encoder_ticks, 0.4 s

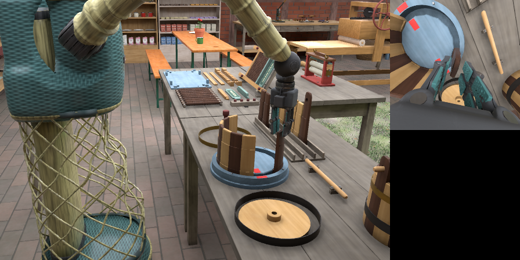R joints 132 32 8 95 -42 -43 -35, 766 -432 199, 0 0 -100, 76 -65 0, 30. Torso joints 724. Base. Camera 329 -1619 666, 10 93 -36, 99 -11 1
3553,2411,2139,3130,1572,1560,1646,30,724,0,0,2048

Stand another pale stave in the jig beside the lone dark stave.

3557,2354,2142,3122,1633,1559,1791,30,725,0,0,2048
